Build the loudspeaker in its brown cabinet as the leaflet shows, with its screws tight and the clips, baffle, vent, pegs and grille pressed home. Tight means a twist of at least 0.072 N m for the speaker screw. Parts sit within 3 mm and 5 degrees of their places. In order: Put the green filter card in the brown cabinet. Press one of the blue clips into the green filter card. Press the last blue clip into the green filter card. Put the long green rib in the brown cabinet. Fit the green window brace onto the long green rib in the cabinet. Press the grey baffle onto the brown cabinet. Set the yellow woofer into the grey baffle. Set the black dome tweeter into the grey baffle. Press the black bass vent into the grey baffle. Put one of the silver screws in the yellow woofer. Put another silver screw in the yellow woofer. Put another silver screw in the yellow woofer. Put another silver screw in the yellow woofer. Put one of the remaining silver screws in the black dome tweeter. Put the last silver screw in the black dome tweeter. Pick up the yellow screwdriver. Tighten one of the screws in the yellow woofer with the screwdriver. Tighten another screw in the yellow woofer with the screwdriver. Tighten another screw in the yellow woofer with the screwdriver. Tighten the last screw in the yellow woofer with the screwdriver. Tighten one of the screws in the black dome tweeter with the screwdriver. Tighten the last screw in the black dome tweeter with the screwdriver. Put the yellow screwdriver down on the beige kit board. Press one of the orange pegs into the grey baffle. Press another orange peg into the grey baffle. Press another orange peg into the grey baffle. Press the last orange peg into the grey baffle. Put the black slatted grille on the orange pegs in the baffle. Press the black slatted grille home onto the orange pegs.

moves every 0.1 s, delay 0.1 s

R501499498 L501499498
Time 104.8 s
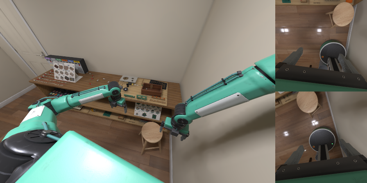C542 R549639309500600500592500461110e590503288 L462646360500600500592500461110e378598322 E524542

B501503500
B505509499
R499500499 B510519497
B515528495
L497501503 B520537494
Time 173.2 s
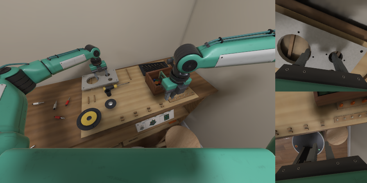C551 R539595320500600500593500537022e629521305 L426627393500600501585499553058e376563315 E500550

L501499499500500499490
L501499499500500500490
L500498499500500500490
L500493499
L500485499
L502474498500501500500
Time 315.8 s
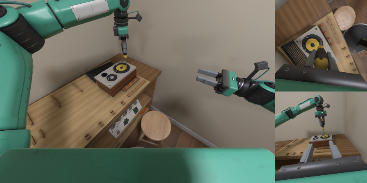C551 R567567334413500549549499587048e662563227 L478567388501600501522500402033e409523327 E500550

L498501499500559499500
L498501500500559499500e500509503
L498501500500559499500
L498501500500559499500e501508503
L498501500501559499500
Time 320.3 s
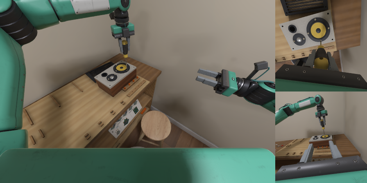C551 R567567334413500549549499587048e662563227 L479568389501600501591499541033e412515324 E500550

L499501498500559499500e497512504
L498501498500559499500
L498501498500559499500e497511504
L498501498500559499500
L498501498500559499500e498510503
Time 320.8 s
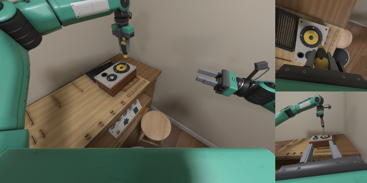C551 R567567334413500549549499587048e662563227 L478568389501600500581499442033e410520326 E500550

L498501498500559499500
L498501498500559499500
L498501499500559499500e499509503
L498501499500559499500
L498501499500559499500
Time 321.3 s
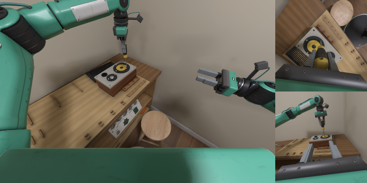C551 R567567334413500549549499587048e662563227 L478568388501600500491501400033e409524327 E500550

L498501500500559499500e500510503
L498501500500559499500
L498501500500559499500e501508503
L498501500500559499500
L499501500500559499500e501509503
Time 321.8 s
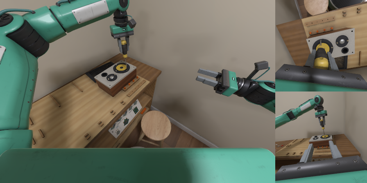C551 R567567334413500549549499587048e662563227 L477568389501600500409501458033e409528328 E500550

L499501500501559499500
L499501500501555499500e502506503
L499501500500536499500
L499501500500515500500
hold
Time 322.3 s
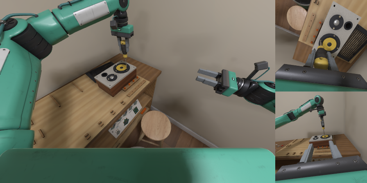C551 R567567334413500549549499587048e662563227 L477568389501600500408501539033e409530329 E500550

hold
L498498499500494499500
L498496499500484499500
L499495498500468500500
L499497497500454500500e500493498
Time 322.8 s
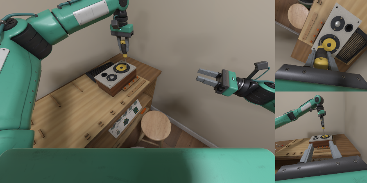C551 R567567334413500549549499587048e662563227 L477567389502600500403502524033e409530329 E500550

L499498497500446500500
L498498498500444500500
L499499498500444500500e502494499
L499500498500444500500
L500498498500443500500
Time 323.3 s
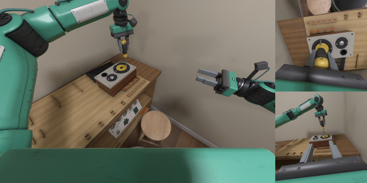C551 R567567334413500549549499587048e662563226 L478567389502600501426502433033e409527328 E500550

L500498498499444500500e503493498
L500499498499444500500
L500499498500444500500
L500499499500444500500e504493499
L500498499500443500500
